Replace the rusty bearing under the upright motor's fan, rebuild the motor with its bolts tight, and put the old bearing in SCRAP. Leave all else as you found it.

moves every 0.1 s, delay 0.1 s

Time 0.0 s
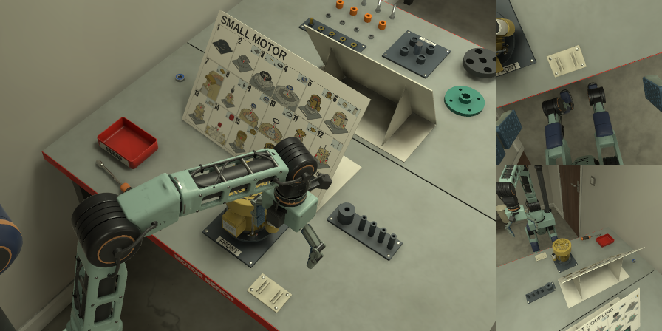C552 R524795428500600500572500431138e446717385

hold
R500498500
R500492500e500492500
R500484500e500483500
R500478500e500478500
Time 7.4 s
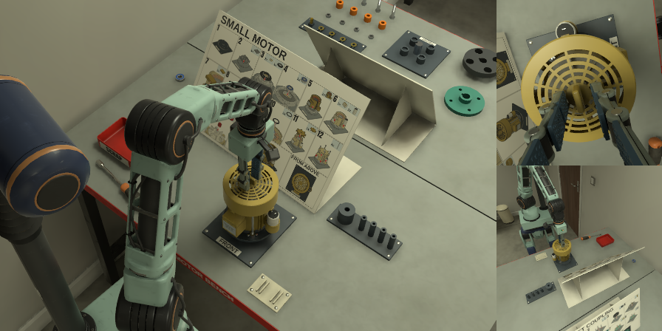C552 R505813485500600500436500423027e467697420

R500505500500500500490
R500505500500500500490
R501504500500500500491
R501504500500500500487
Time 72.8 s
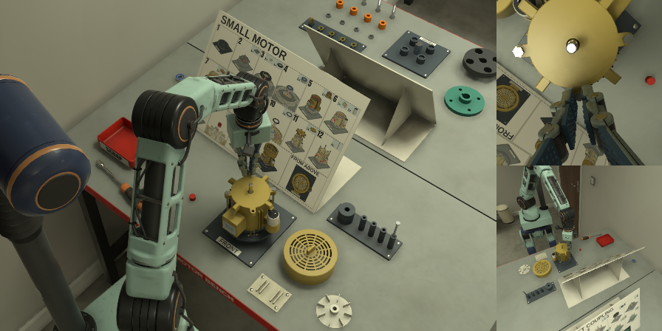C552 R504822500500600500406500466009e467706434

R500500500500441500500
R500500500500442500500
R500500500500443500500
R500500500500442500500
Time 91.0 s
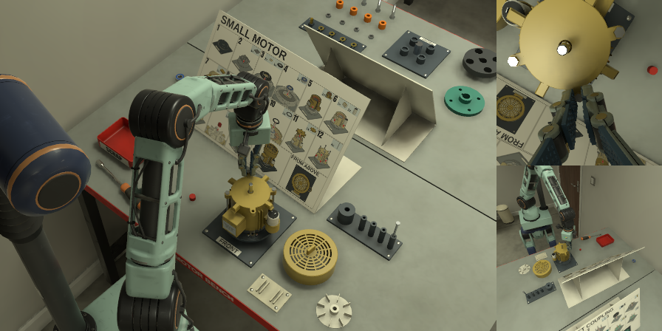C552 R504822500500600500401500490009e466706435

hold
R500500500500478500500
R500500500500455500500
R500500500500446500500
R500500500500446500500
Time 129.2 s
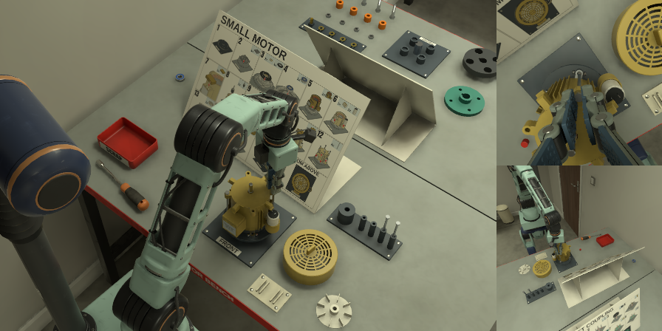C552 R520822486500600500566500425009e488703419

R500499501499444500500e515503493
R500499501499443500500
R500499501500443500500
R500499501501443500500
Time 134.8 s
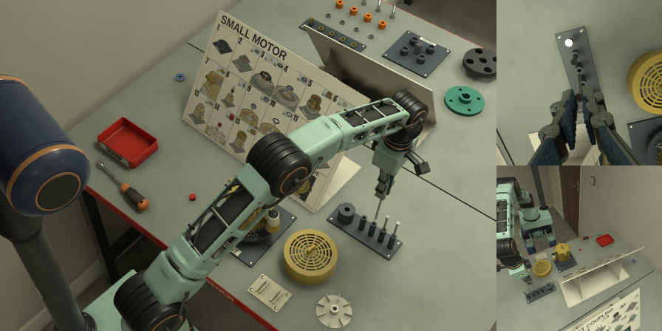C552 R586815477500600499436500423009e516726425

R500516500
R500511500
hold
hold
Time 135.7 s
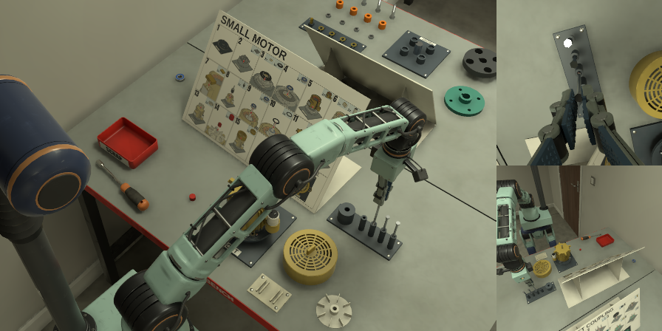C552 R586821477500600499436499423009e518728426

R500523499
R500522499
R500518500e505505498
R500514500
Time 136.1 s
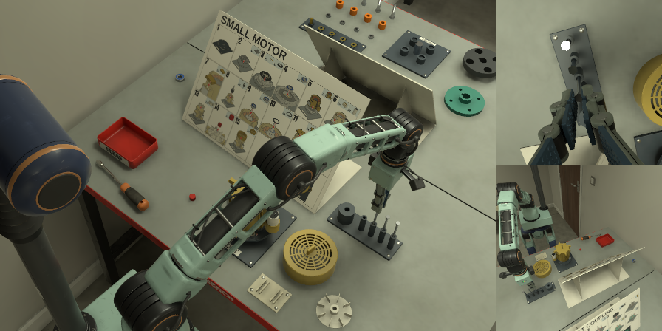C552 R586830477499600499436499423009e519731427

R500507500
hold
hold
hold
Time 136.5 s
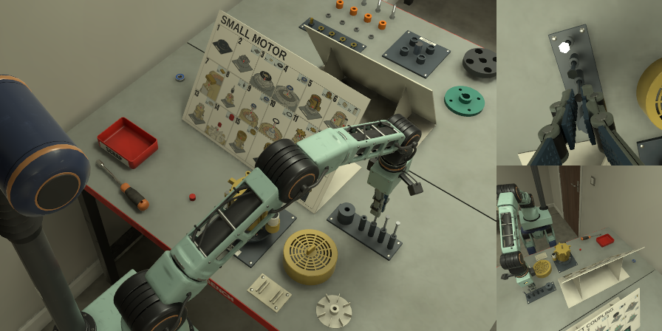C552 R586833477500600499436499423009e520732427

R500500500500500500511
hold
hold
hold
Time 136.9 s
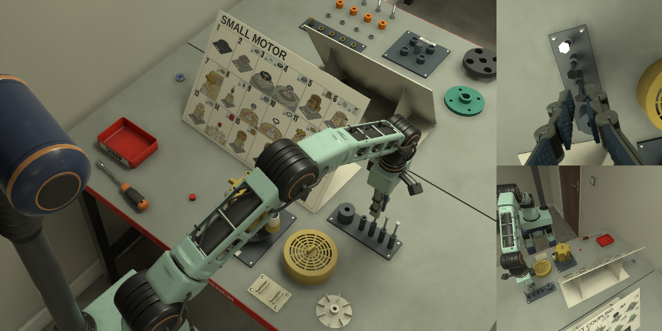C552 R586834477500600499436499423020e520732427

R500498501
R500493501
R498484500500501500500
R493467500501504500500
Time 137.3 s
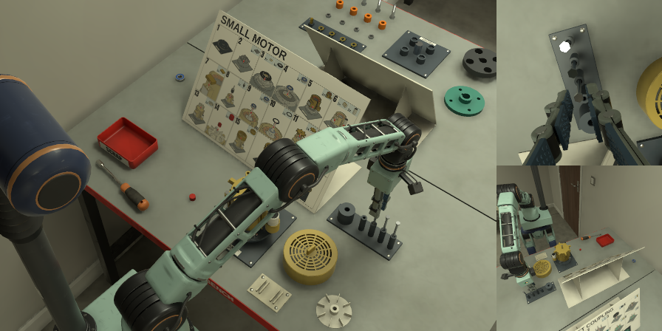C552 R586832477500600499436499423020e520732427

R484453501501508500500
R468454502500510500500
R453465503499510500500
R443480504499509501500
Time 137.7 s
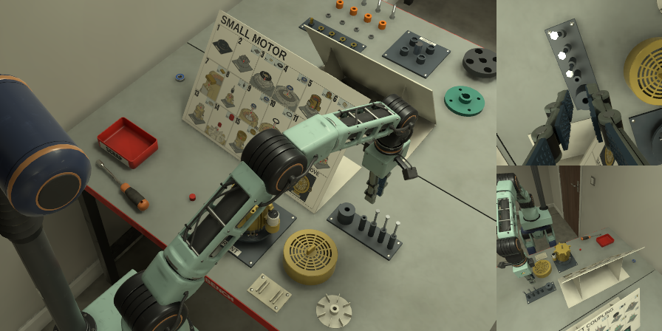C552 R576814477500600501427501431020e508716423

R439490504500509501500
R437497504500509501500
R437499504499508501500
R438500505499507501500
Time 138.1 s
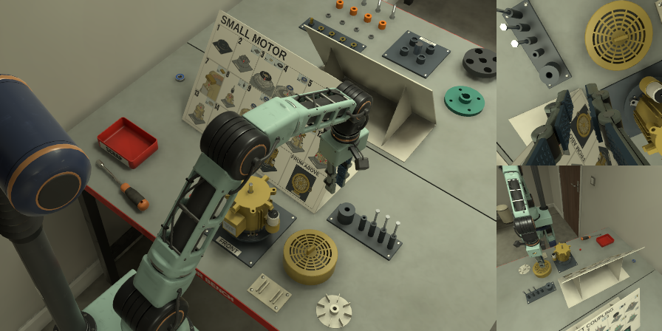C552 R550810479500600501419501442020e491704419

R438501505500508501500
R438500504500508501500
R437500504500508501500
R437501505499508501500
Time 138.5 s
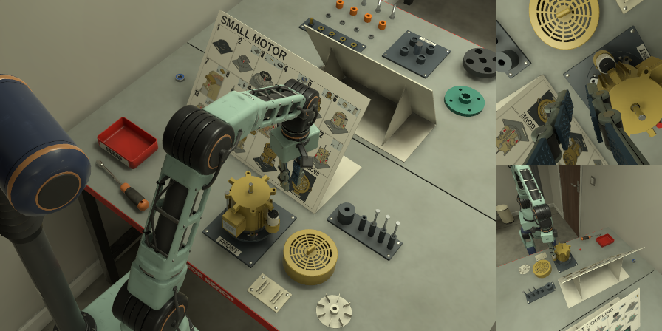C552 R526810481500600501413501450020e481698416

R437503505499508501500
R441509505500508500500
R446516503500508501500
R466523502500506501500
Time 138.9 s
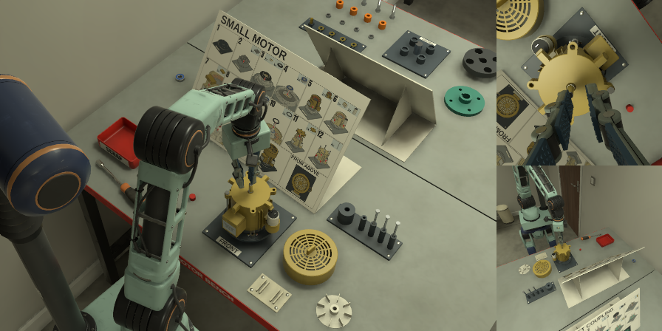C552 R500811483501600500408501461020e470695413

R489526501
R501521500
R501513500500500501480
hold
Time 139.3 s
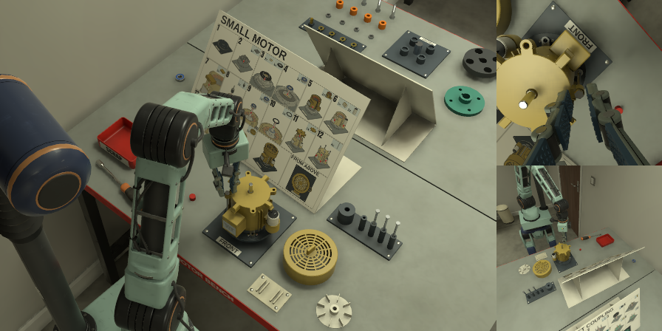C552 R491821484500600500406500466020e469696417

hold
R500500500
hold
hold
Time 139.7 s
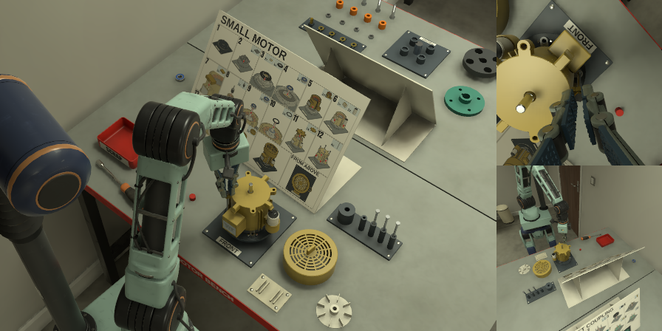C552 R491823484500600500406500466009e470697418

hold
hold
R500500500500476500500
R500500500500453500500
R500500500500444500500
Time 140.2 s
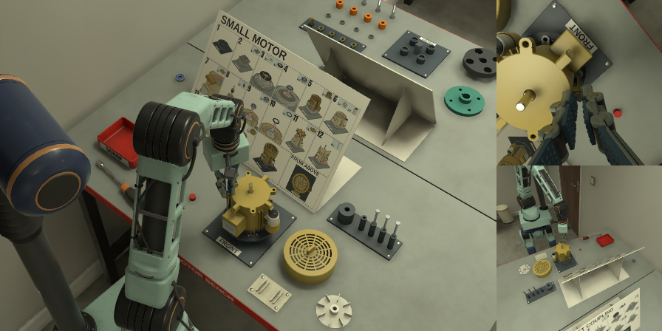C552 R491823484500600500411500454009e470697418

R500500500500443500500e513501496
R500500500500444500500
R500500500500444500500
R500500501500444500500
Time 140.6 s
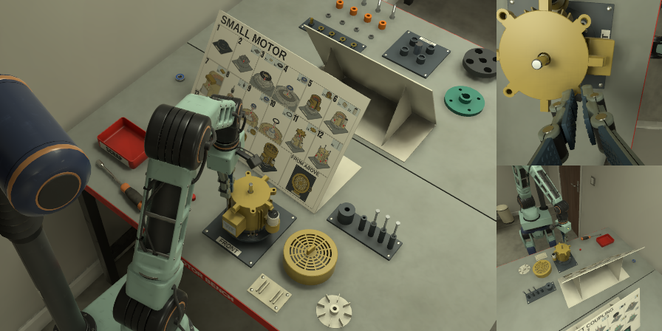C552 R491823484500600500474500403009e475697416

R500500501500443500500
R500500501500445500500
R500500501500445500500
R500500501500444500500
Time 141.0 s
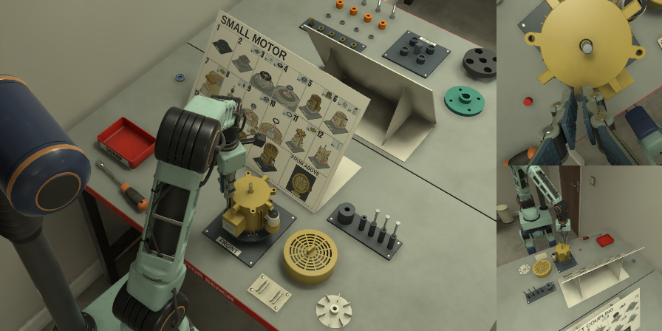C552 R491822484500600500555500417009e479697415

R500500501500444500500
R500500501500444500500e515503497
R500500501500444500500
R500500501500444500500
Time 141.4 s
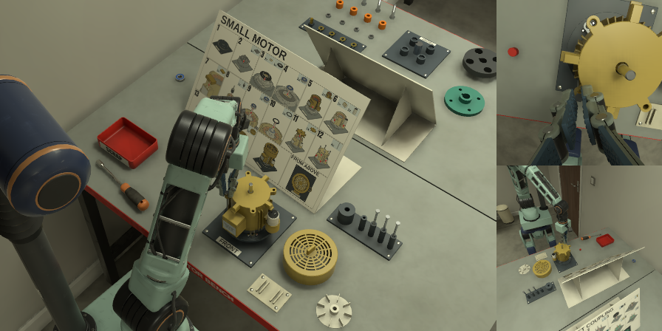C552 R491822484500600500600500495009e485699413

R500500501500444500500
R500500501500445500500
R500500501500443500500
R500500501500443500500e519508495
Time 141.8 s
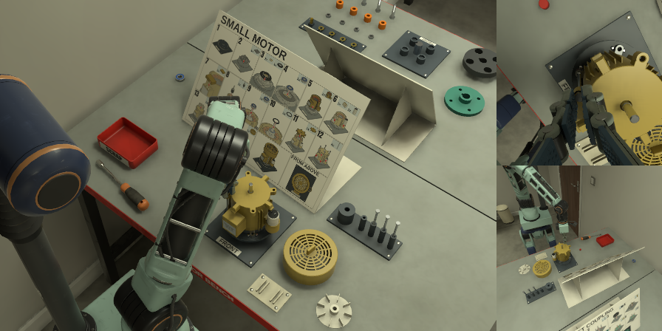C552 R491822484500600500577500563009e490700412

R500500501500444500500
R500500501500445500500
R499500501500445500500
R499500501500444500500
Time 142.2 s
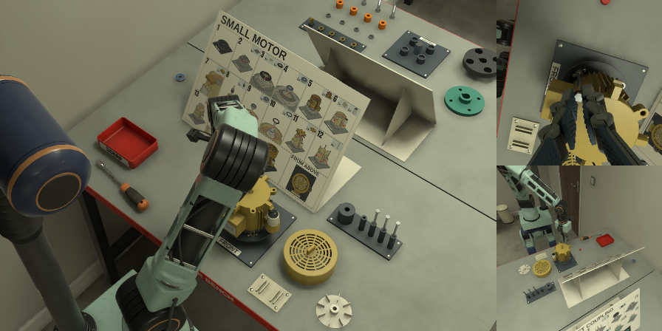C552 R491822484500600500504500600009e498703410

R500500501500447500510e524512496
R500500501500467500507
R500500501500488501500
R499501499
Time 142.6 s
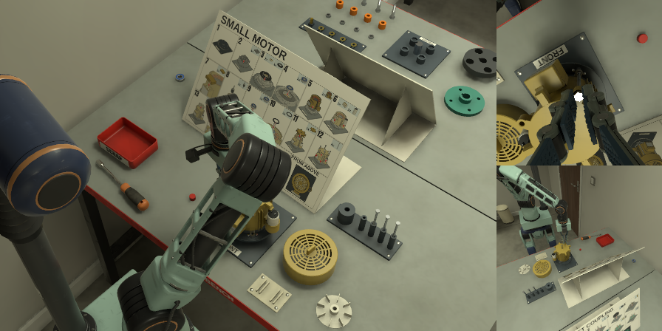C552 R491822484500600500438500578016e506707409

hold
hold
hold
R500500500500525500500
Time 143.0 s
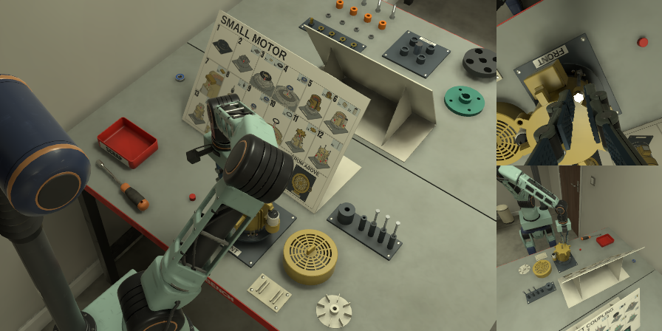C552 R491822484499600500437499578016e506708409

R500500500500549500500
R499500500500557499500
R500500500500558500500
R500500500500558500500
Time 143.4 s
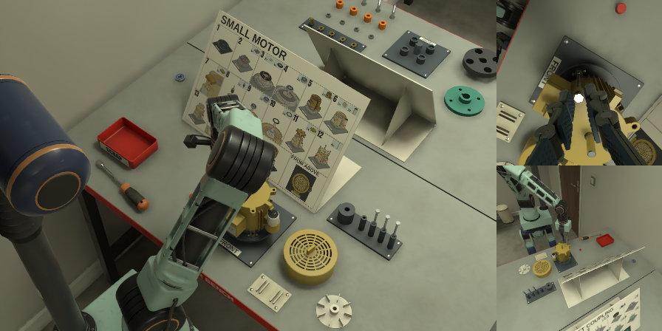C552 R491822484500600500500500600016e499704410

R501500500500559500500
R500500500500559500500
R500500500500557500500
R500500500500559500500
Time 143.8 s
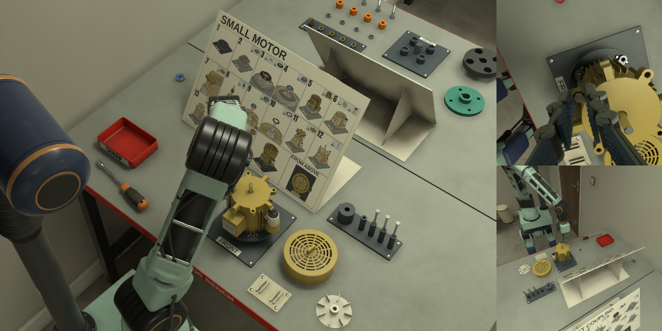C552 R491822484499600500577500564016e490700412

R500500500500558500500e488497503
R500500500500557500500
R500499500500558500500
R500499500500559500500
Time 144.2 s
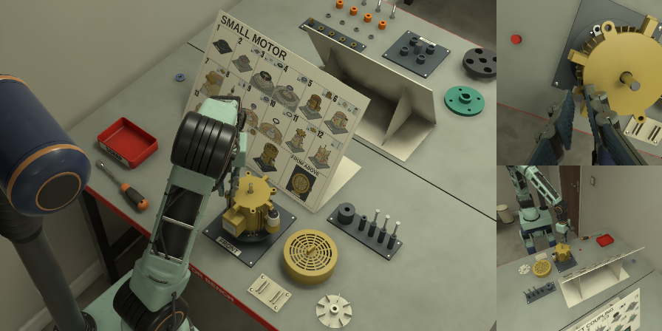C552 R491822484499600500599501483016e484699414

R500500500500558500500
R500500500500559500500
R500500500500559500500
R500500500500557500500
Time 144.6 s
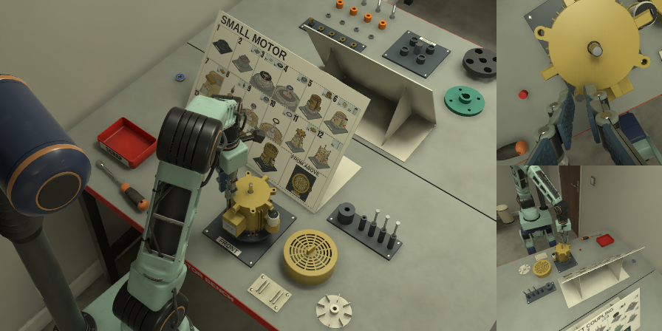C552 R491822484499600500550500413016e479697415

R500500500500558500500
R500500500500559500500
R500500500500559500500
R500500500500557500500
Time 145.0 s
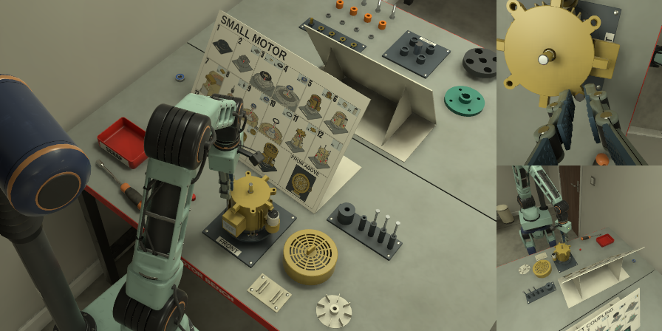C552 R491822484499600500466500406016e474697417

R500500500500559500500
R500500500500559500500
R500500500500554500484
R500500500500534500500
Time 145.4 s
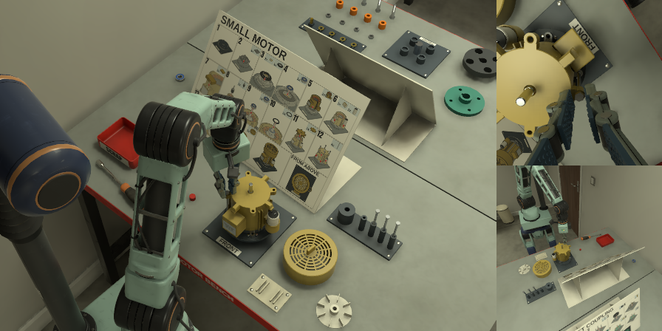C552 R491822484499600500406499465016e470697418

R500500500500512499500
hold
hold
hold
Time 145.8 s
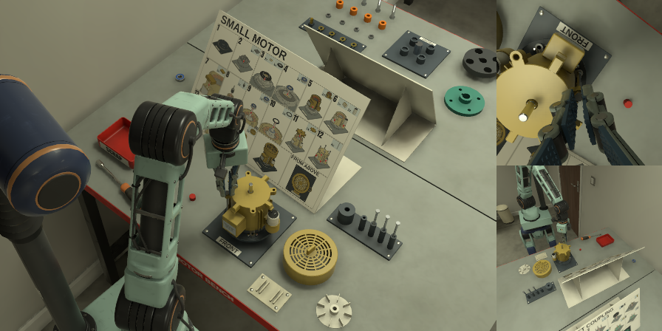C552 R491822484500600500401500485009e468697418

hold
hold
R500500500500476500500e508500497
R500500500500451500500
R500500500500443500500
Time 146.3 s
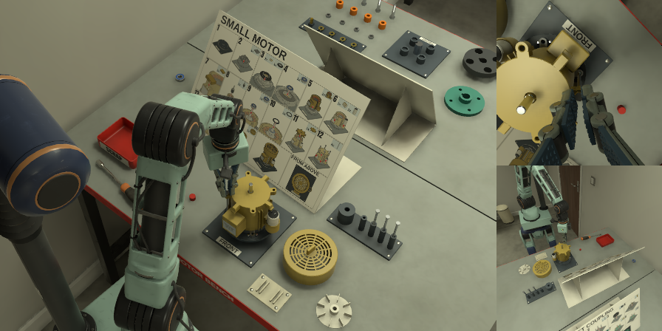C552 R491822484500600500408500461009e469697418

R500500500500442500500
R501500500499442500500
R501500500499441500500
R501500500500442500500
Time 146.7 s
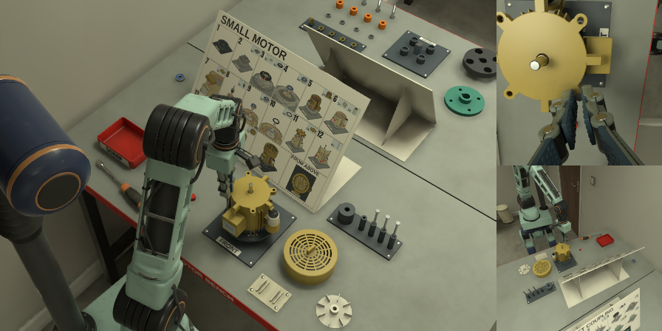C552 R491822484500600500480500402009e475697416

R501500500500441500500
R501500501500442500500
R501500501500442500500
R501500501500442500500e514502497
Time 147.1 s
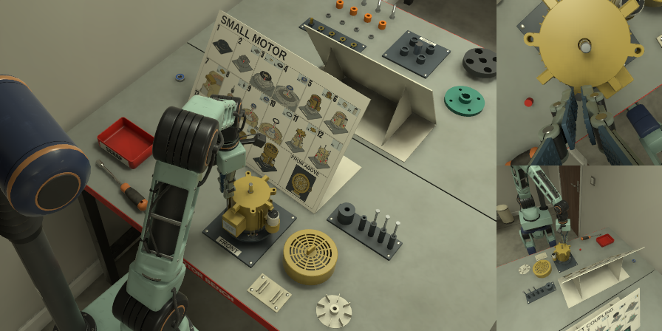C552 R491822484500600500554500416009e477697415

R501500501500442500500
R501500501500441500500
R500500501500442500500
R500500501500441500500
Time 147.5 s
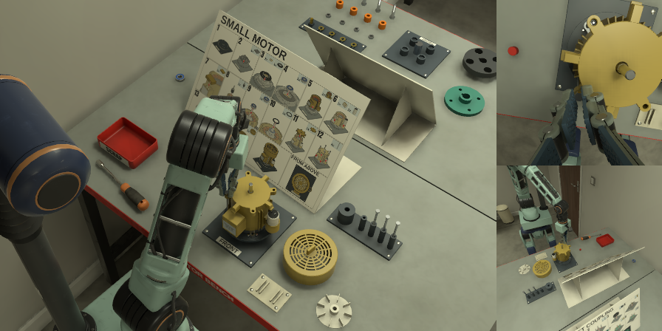C552 R491822484500600500599500487009e483698414

R500500501500441500500
R500500501500442500500e518506496
R500500501500441500500
R499500501500442500500
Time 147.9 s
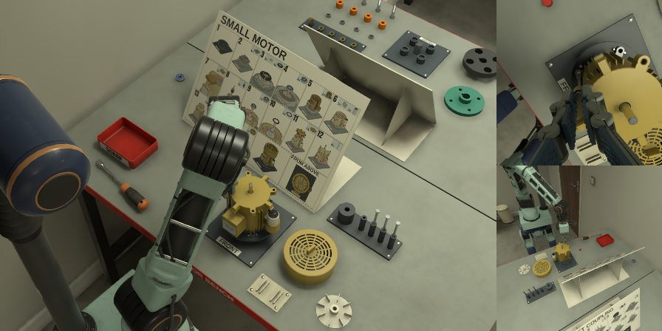C552 R491822484500600500574500567009e489700412

R499500501500441500500
R499500501500442500500
R499500501500442500500
R499500501500441500500e525513495
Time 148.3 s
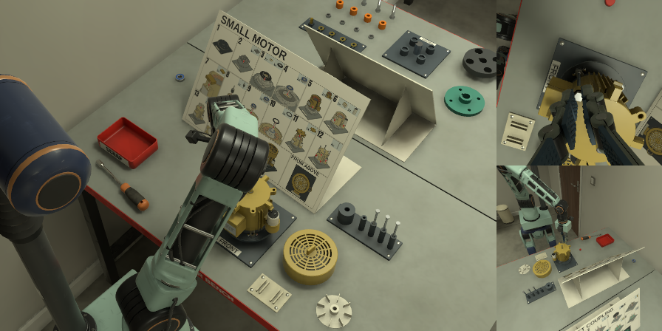C552 R491822484500600500496500600009e497702410

R499500501500446500510
R499500500500467501507
R499500500500487501500
hold
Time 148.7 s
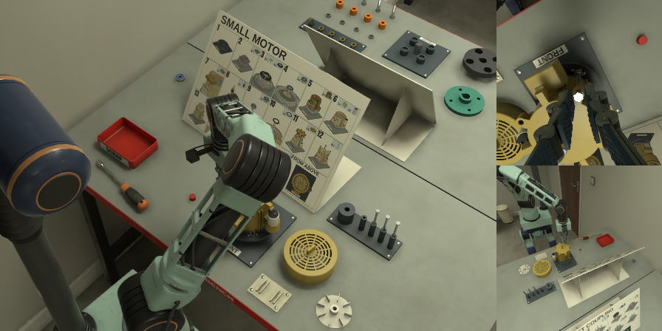C552 R491822484500600501438499578016e505707408

R500501500
hold
hold
hold
R500500499500524500500
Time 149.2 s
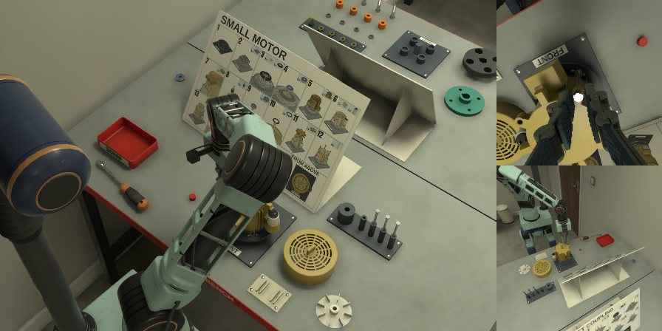C552 R491822484499600500437499578016e506707408

R500500499500549500500
R499500500500557500500
R500500501500559500500
R501500500500558500500
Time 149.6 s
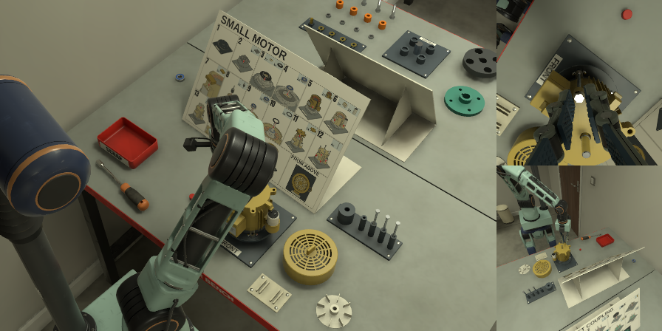C552 R491822484499600500501500600016e496703410

R500499500500558500500
R500499500500559500500
R500500501500558500500
R500500500500558500500
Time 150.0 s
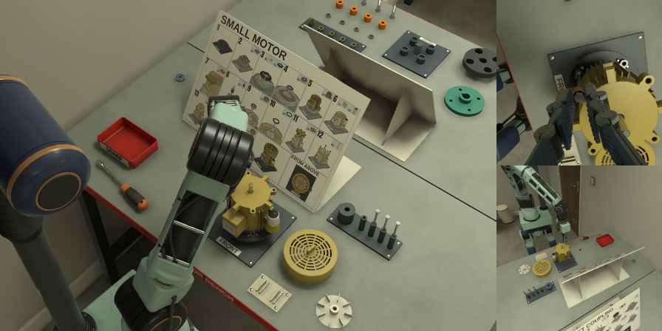C552 R491822484500600500570500572016e490700412

R500500500500559500500
R500500500500558500500
R500500500500558500500e490498503
R500500500500557500500
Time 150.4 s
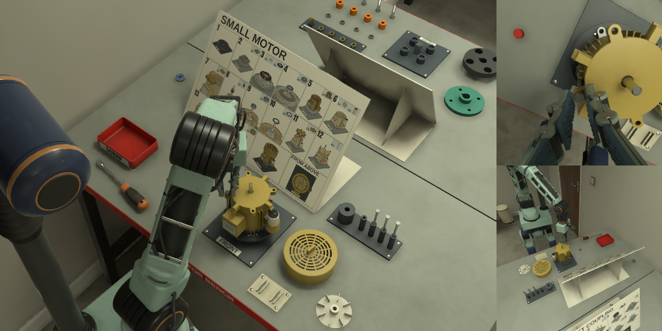C552 R491822484500600500598500482016e482698414

R500500499500558500500
R500500500500558500500
R500500500500558500500
R500500500500558500500
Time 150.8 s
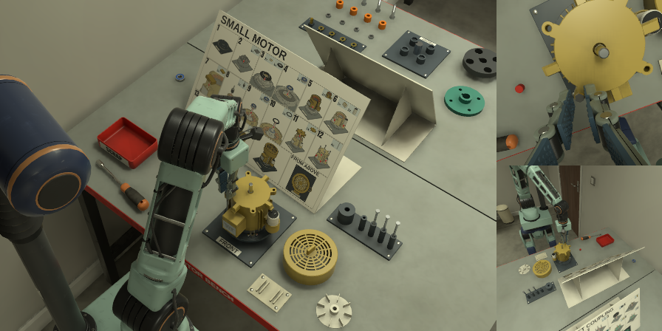C552 R491822484499600500559500419016e479698415

R500500500500558500500
R500500500500558500500
R500500500500559500500
R500500500500558500500
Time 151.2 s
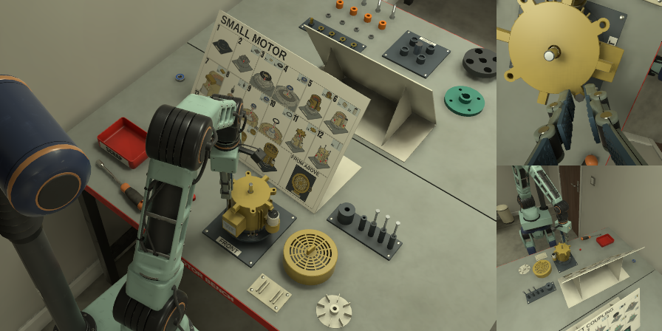C552 R491822484499600500476500403016e474697416

R500500500500557500500
R500500500500557500500
R500500500500555499484
R500500500500534499500
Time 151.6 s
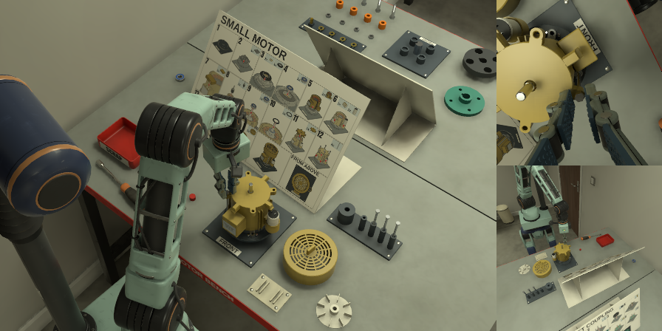C552 R491822484499600500410499456016e470697418

hold
R500500500500502500500
R500500500500500500500
hold
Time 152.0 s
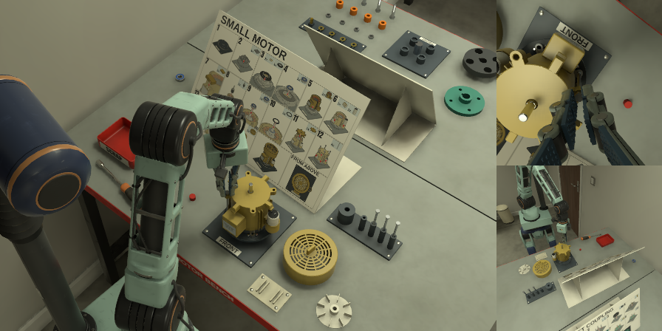C552 R491822484500600500401500485009e468697418

hold
hold
R500500500500476500500
R500499500500451500500
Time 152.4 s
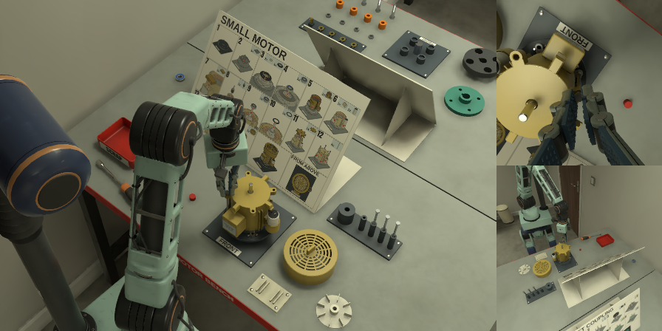C552 R491822484500600500402500481009e468697418

R500500500500442500500e513500496
R500500500500443500500
R501500500500441500500
R501499500500441500500
